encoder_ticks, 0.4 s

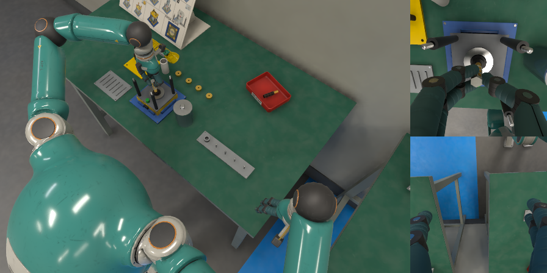R joints 115 127 -55 119 122 -108 -62, 322 -427 203, 1 1 -100, 0 100 1, 126, tips 0 -75 146, 12 74 147, -12 74 147. L joints 125 79 -72 115 -73 97 -26, 466 207 117, 2 3 -100, -4 -100 -3, 1, tips 0 11 145, 12 -7 146, -12 -8 146. Torso joints 322. Base. Camera 97 -376 968, 33 31 -89, 65 -76 -2
3356,3492,1426,3405,3438,819,1348,126,0,-75,146,12,74,147,-12,74,147,3474,2945,1233,3357,1213,3152,1752,1,0,11,145,12,-7,146,-12,-8,146,322,0,0,2048

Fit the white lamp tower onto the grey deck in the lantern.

3356,3492,1426,3406,3438,819,1348,126,0,-75,146,12,74,147,-12,74,147,3465,2945,1231,3362,1206,3144,1753,0,0,-2,139,12,3,142,-12,3,141,322,0,0,2048
